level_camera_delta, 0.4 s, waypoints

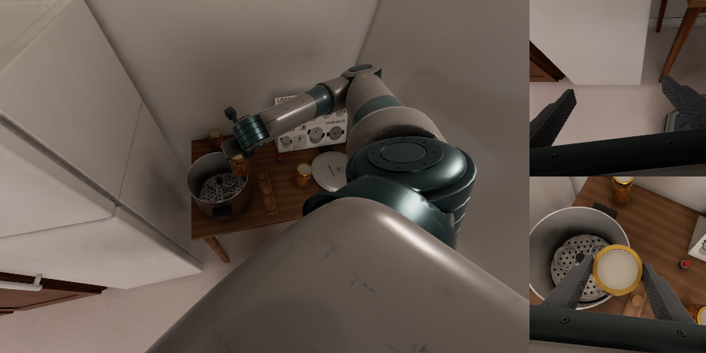R -98 548 478, -25 83 49, 89 -1 46, 72. L -451 715 -147, -24 75 62, 94 0 35, 128. Base. Head -44 56. Camera 1635, 0 83 56, 100 0 0

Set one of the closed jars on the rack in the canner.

R438538453500474500490 L500500499500500500500 B500500500
